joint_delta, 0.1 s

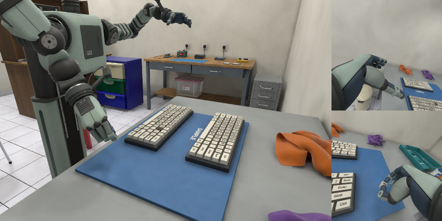R joints 165 49 -24 139 16 40 13, 402 -390 68, 37 26 -89, 57 -82 0, 5, tips 14 25 91, 15 49 92, 6 37 60, -8 34 53. L joints 150 92 64 129 42 -9 -3, 445 221 344, 22 -88 -42, -98 -20 -10, 81, tips 13 10 103, 18 -89 104, 3 -89 105, -11 -90 102. Torso joints 686. Base. Camera 620 -776 311, -21 90 -37, 97 23 0

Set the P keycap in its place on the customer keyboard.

R513488434478353429333497t500502499i500499500m500500501r500500500 L500499500500500500501500
